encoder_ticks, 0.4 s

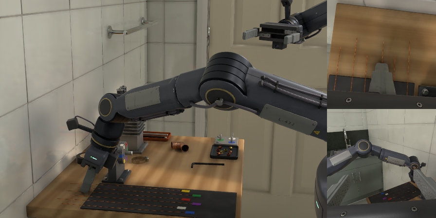R joints 12 -15 -19 123 63 87 60, 324 -191 366, 38 92 -7, 92 -38 4, 110. L joints -3 71 18 46 127 -53 36, 736 109 12, 38 4 -93, 9 -100 0, 0. Torso joints 443. Camera 279 1165 491, 23 -94 -24, -97 -24 0
2182,1883,1833,3443,2760,3034,2735,110,2019,2860,2254,2575,3492,1447,2461,0,443

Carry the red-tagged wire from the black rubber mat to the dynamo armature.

2183,1883,1833,3444,2760,3034,2735,110,2017,2850,2256,2580,3494,1440,2462,0,444
